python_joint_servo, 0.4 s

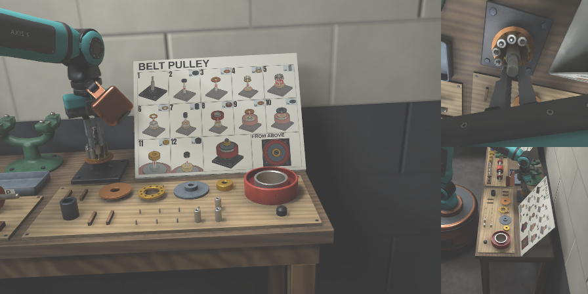R joints -20 7 98 0 74 131, 684 221 88, 0 0 -100, 93 -36 0, 11. Camera 195 -633 418, 69 63 -36, 66 -75 -5
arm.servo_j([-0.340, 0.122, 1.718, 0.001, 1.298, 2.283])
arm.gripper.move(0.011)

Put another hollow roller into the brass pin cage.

arm.servo_j([-0.341, 0.122, 1.716, 0.001, 1.300, 2.284])
arm.gripper.move(0.026)
